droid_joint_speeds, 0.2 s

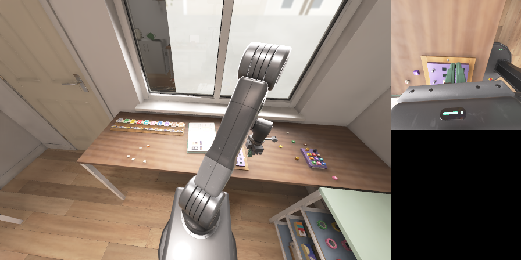R joints 30 44 99 -1 37 53, 405 -279 78, 0 0 -100, -99 -12 0, 3. Torso joints 434. Base. Camera -87 7 739, 71 7 -70, 10 -100 0

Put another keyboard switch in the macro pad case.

[-0.52, -0.14, 0.38, -0.06, -0.25, 0.87, 1.00, 0.000, 0.000, 0.000, 0.00]
